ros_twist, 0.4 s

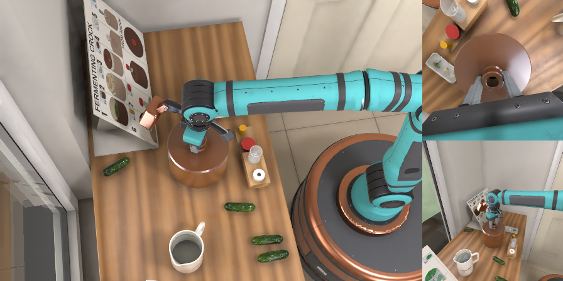R 701 -1 954, 0 0 -100, 34 94 0, 44. Camera 711 583 2224, -3 -42 -91, -100 0 4

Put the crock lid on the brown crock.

twist: {linear: {x: -0.001, y: 0.000, z: -0.004}, angular: {x: 0.00, y: 0.00, z: 0.00}}
gripper: {position: 0.062}
